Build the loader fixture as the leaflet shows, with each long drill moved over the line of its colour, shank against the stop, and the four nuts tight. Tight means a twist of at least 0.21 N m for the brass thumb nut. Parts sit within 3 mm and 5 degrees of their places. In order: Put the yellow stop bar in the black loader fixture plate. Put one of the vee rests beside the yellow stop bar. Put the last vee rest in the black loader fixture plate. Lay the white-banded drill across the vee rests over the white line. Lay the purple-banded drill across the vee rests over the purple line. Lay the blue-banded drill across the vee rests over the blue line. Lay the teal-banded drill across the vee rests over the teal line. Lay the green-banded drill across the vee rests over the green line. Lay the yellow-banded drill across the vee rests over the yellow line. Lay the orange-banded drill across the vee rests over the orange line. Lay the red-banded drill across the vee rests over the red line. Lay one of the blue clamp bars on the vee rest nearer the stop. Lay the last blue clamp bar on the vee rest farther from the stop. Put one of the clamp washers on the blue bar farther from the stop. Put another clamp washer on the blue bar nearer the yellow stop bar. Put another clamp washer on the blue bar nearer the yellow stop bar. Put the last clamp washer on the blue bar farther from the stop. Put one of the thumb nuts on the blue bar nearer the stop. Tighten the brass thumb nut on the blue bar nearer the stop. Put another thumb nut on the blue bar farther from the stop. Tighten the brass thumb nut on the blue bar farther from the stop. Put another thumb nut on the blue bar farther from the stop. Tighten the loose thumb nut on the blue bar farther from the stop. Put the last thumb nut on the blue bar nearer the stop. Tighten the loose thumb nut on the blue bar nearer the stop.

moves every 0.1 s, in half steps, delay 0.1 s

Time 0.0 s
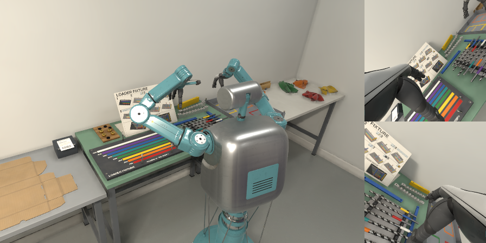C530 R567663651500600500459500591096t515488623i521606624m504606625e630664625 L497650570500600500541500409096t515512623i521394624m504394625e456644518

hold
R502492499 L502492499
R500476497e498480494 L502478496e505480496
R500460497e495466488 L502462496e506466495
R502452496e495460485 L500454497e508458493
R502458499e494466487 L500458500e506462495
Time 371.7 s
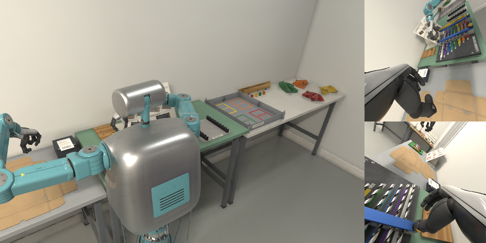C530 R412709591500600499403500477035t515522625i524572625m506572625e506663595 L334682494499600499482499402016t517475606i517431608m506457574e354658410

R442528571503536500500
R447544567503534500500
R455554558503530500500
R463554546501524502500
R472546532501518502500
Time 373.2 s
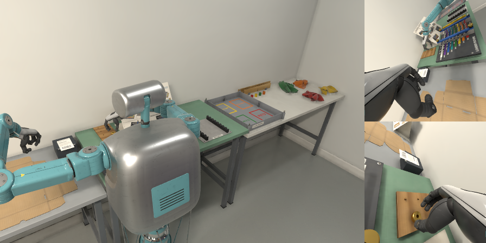C530 R394728614500600501402500518034t515522625i524572625m506571625e485671588 L334682494499600499482499402016t517475606i517431608m506457574e354658410

R500528500
R502520499
R500510500
hold
hold
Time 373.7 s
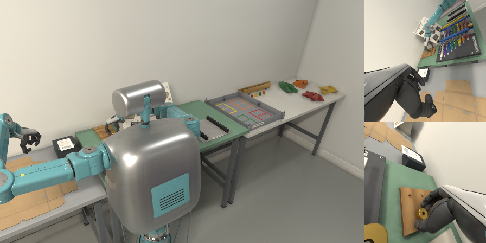C530 R394734614500600501402500518034t515522625i524572625m506571625e485675588 L334682494499600499482499402016t517475606i517431608m506457574e354658410

Rt500503500i500498500m500497500
Rt500505500i500496500m500495500
Rt500505500m500495500
Rt500505500i500496500m500495500
Rt500505500i500496500m500495500
Rt500500499m500499500
Ri500496500m500500499
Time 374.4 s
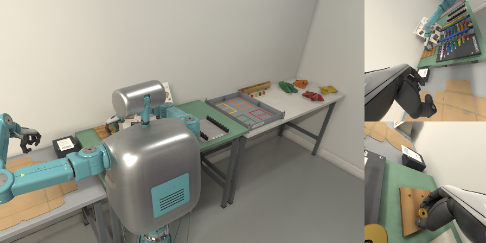C530 R394734614500600501402500518023t515527625i524566625m506566626e485675588 L334682494499600499482499402016t517475606i517431608m506457574e354658410

Rt500500499i500496500
Rt500502500i500501500m500498499
Rt501507499i500500499m500496499
hold
Ri499498500
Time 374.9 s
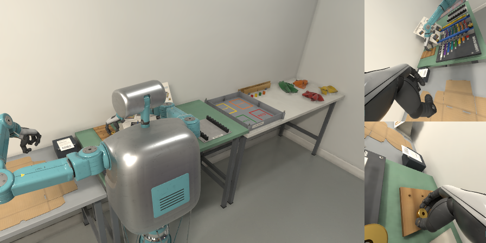C530 R394734614500600501402500518023t515527624i524565625m506565625e485675588 L334682494499600499482499402016t517475606i517431608m506457574e354658410

R504488499500498500500t500506499i499498500e504486505
R507468496500496500500
R522442492500492500500
R541424480500484500500m500496499
R561416473500478500500t500506498i500497499
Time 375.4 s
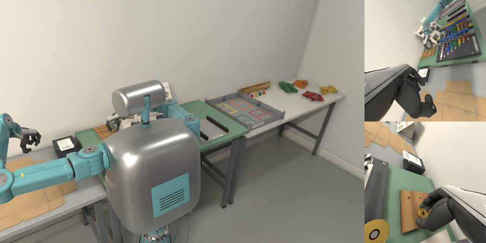C530 R397726613500600501401500513022t515528624i523565625m507565625e488671590 L334682494500600499482499402016t517475606i517431608m506457574e354658410

R572420467500472500500t500507498m500495498
R582434463499468498500t500508498e582470519
R591452458499464498500e588478513
R600472453499462498500
R604488452497462500500
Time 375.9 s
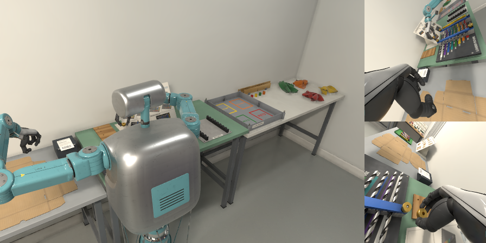C530 R418709603499600502401500486022t515528624i524564625m507565625e509663595 L334682494500600499482499402016t517475606i517431608m506457574e354658410

R604498452496460498500
R604500452497460497500
R604500452499460498500e582502485
R604500452499460498500e581500480
R604500452499460498500e575500477
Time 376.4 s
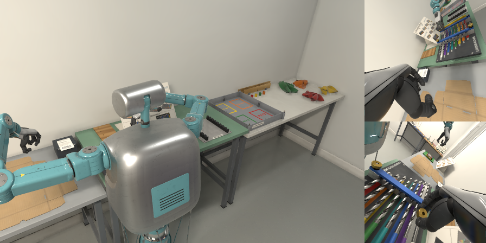C530 R445708591499600501411500454022t515528624i524564625m507565625e533664593 L334682494500600499482499402016t517475606i517431608m506457574e354658410

R604502452499460498500e574502473
R605502454499460498500e573500468
R607502452497460497500e572498464
R604506452497460497500e565496462
R600512453499460498500
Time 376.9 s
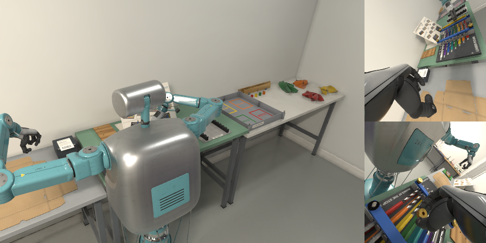C530 R472708579499600501433500426022t515528624i524564625m507565625e553664586 L334682494500600499482499402016t517475606i517431608m506457574e354658410

R592516457499464498500
R579516463499470498500
R560514472499476498500
R542512482499482498500
R525508489499490498500
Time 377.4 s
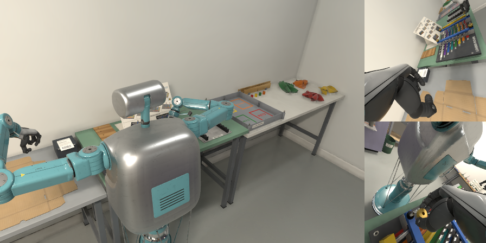C530 R492712570499600501455500411022t515528624i524564625m507565625e567663575 L334682494500600499482499402016t517475606i517431608m506457574e354658410

Rt500505499i500499500m500496499
hold
hold
R500508500
R500514500
